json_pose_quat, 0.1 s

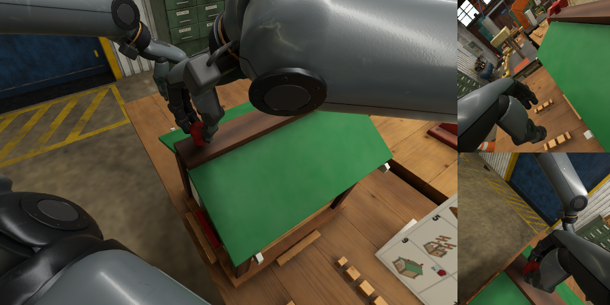R 316 199 401, -2 1 -100, 25 97 0, 20, tips 16 28 123, 25 64 124, 6 65 124, -14 58 121. L 484 383 314, 0 0 -100, -91 42 0, 46, tips 17 -16 124, 26 -78 125, 6 -78 125, -15 -78 121. Base. Head 29 49. Camera 118 38 630, 58 32 -75, 48 -88 0
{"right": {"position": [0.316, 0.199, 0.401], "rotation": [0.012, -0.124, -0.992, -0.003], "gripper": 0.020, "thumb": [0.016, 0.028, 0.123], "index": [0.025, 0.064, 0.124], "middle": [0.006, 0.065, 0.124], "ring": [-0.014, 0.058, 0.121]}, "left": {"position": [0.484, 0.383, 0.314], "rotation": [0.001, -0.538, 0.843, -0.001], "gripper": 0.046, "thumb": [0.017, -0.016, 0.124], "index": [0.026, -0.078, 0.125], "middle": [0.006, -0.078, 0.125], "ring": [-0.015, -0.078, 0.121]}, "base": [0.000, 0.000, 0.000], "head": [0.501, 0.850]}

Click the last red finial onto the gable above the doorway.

{"right": {"position": [0.316, 0.199, 0.397], "gripper": 0.005, "thumb": [0.023, 0.069, 0.105], "index": [0.023, 0.037, 0.112], "middle": [0.006, 0.050, 0.117]}, "left": {"index": [0.026, -0.077, 0.125], "ring": [-0.016, -0.078, 0.121]}}
